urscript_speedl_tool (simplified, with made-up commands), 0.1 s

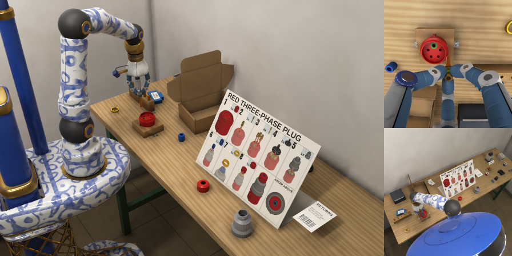R -224 957 1540, 1 100 0, -9 0 100, 7, tips 0 -10 146, 10 6 146, -10 6 146. Base. Camera 1980, -1 59 80, 100 2 0

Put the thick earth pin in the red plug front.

speedl(in_tool([-0.025, -0.116, 0.020, 0.00, 0.00, 0.00]), a=5)
rq_move(255)
set_thumb([0.000, 0.000, 0.000])
set_index([0.000, 0.000, 0.000])
set_middle([0.000, 0.000, 0.000])
set_base([0.000, 0.000, 0.00])
